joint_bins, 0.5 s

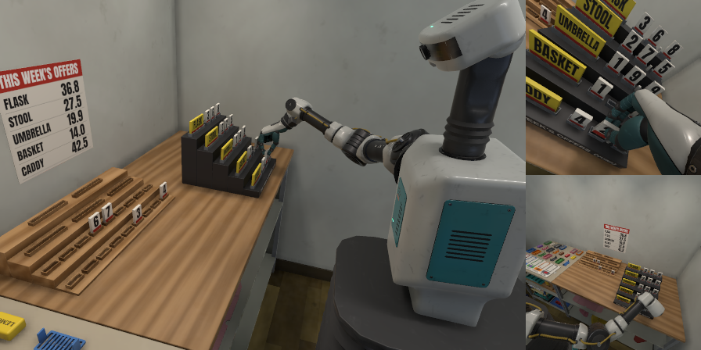R joints 37 65 58 75 -69 -30, 479 -682 95, 7 5 -100, 100 -1 7, 4, tips 15 37 124, 24 55 126, 6 55 125, -10 43 56, -22 42 51. Torso joints 267. Base. Camera 247 573 619, 17 -88 -44, -97 -23 9

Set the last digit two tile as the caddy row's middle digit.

125 127 127 129 132 126 0 128 128 128 127 127 127 128 128 128 128 128 128 128 128 128 128 128 128 128
